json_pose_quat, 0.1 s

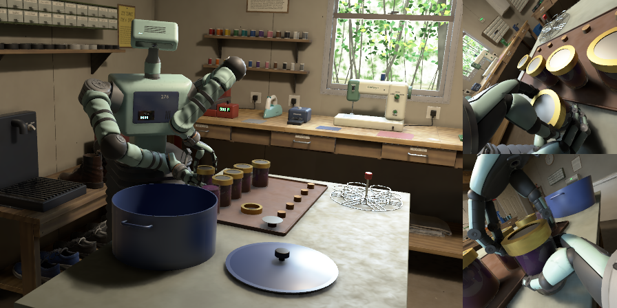R 387 118 38, 48 81 -34, 86 -51 0, 55, tips 13 8 104, 20 77 105, 5 76 105. L 382 107 100, 0 0 -100, 13 -99 0, 66, tips 12 0 105, 20 -80 107, 5 -77 105. Base. Camera 2020 -573 571, -88 42 -23, 42 91 5
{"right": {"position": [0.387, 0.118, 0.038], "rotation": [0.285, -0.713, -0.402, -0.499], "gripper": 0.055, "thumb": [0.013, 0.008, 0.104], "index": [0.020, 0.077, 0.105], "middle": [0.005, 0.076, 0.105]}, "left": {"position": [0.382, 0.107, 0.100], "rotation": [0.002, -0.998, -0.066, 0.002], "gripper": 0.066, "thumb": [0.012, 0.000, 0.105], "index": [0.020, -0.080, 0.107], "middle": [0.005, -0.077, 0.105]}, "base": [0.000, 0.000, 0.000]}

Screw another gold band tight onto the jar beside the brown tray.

{"right": {"position": [0.387, 0.117, 0.037], "rotation": [0.284, -0.713, -0.403, -0.499], "gripper": 0.040, "thumb": [0.013, 0.037, 0.098], "index": [0.019, 0.064, 0.105], "middle": [0.005, 0.061, 0.103]}, "left": {"position": [0.383, 0.107, 0.099], "rotation": [-0.001, -0.986, 0.168, -0.001], "gripper": 0.052, "thumb": [0.012, -0.024, 0.105], "index": [0.019, -0.072, 0.108], "middle": [0.005, -0.061, 0.103]}}
